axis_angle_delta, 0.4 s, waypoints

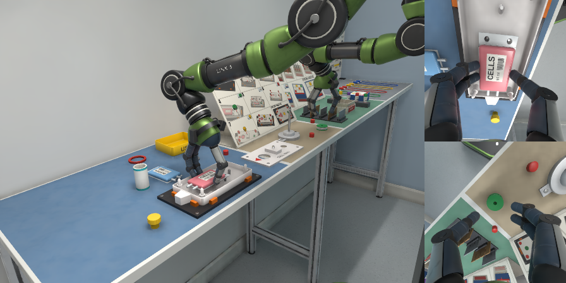R 253 -390 927, 0 0 -100, 86 50 0, 54, tips 0 -36 145, 12 35 147, -12 35 147. L 539 184 895, 0 0 -100, -91 41 0, 50, tips 0 33 145, 12 -34 146, -12 -34 146. Base. Camera 289 857 1248, 30 -89 -34, -95 -31 -5

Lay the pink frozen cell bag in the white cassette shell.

right position: -0.2 -0.1 -4.6; gripper: 5.4; thumb: 0.0 0.0 0.0; index: 0.0 0.0 0.1; middle: 0.0 0.0 0.0
left position: -0.2 -0.1 -1.8; rotation: 0.99 -0.12 -0.06 0.1; gripper: 3.6; thumb: 0.0 -2.3 -0.6; index: 0.0 2.0 -0.5; middle: 0.0 2.0 -0.5
base: 0.0 0.0 0.0
